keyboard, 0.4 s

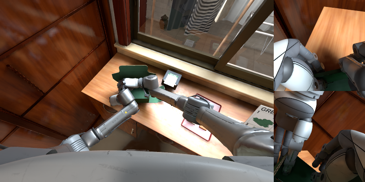R -109 736 468, -56 82 14, -83 -56 -2, 9, tips 17 38 134, 25 63 135, 6 63 135, -11 64 131. L -125 779 417, 22 86 46, 95 -30 10, 5, tips 17 -41 133, 25 -60 134, 6 -66 134, -11 -65 131. Base. Head 2 58. Camera 816, 0 85 53, 100 0 0

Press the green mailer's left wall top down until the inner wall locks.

R> d2 f11 L> x5
